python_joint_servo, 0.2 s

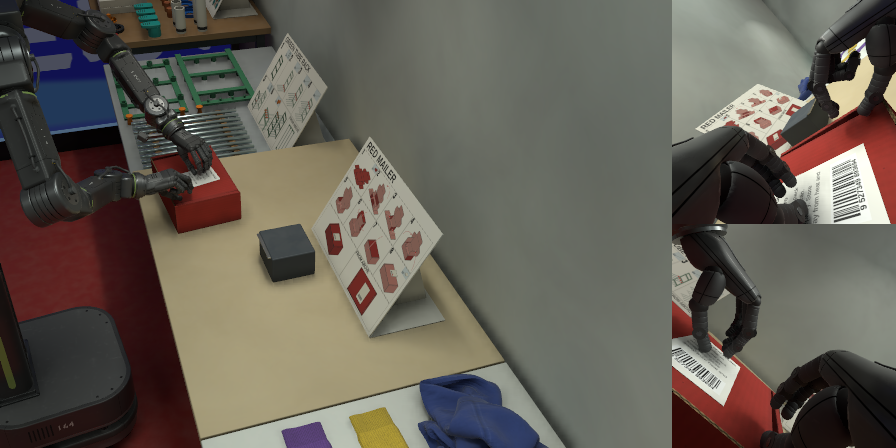R joints 2 52 -60 112 -60 -57 107, 418 -212 108, 62 -1 -79, 79 -1 62, 18, tips 13 23 104, 20 55 105, 5 54 105, -8 34 56, -17 33 50. L joints 60 15 -107 77 -39 -7 107, 484 -122 104, 18 -40 -90, -38 82 -44, 13, tips 16 -28 103, 18 -54 105, 3 -53 105, -10 -54 102, -23 -56 91. Torso joints 872. Base. Camera 28 -1821 1241, 37 71 -60, 90 -44 4
right.servo_j([0.026, 0.909, -1.053, 1.962, -1.046, -1.003, 1.875])
right.gripper.move(0.018)
right.move_thumb(0.013, 0.023, 0.104)
right.move_index(0.020, 0.055, 0.105)
right.move_middle(0.005, 0.054, 0.105)
right.move_ring(-0.008, 0.034, 0.056)
right.move_little(-0.017, 0.033, 0.050)
left.servo_j([1.043, 0.264, -1.867, 1.338, -0.687, -0.120, 1.864])
left.gripper.move(0.013)
left.move_thumb(0.016, -0.028, 0.103)
left.move_index(0.018, -0.054, 0.105)
left.move_middle(0.003, -0.053, 0.105)
left.move_ring(-0.010, -0.054, 0.102)
left.move_little(-0.023, -0.056, 0.091)
torso.move(0.872)
base.move(0.000, 0.000, 0.000)

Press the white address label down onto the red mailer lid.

right.servo_j([0.028, 0.909, -1.053, 1.961, -1.043, -1.001, 1.875])
right.gripper.move(0.019)
right.move_middle(0.005, 0.055, 0.105)
left.servo_j([0.991, 0.220, -1.739, 1.169, -0.731, 0.026, 1.833])
left.gripper.move(0.020)
left.move_thumb(0.010, -0.021, 0.105)
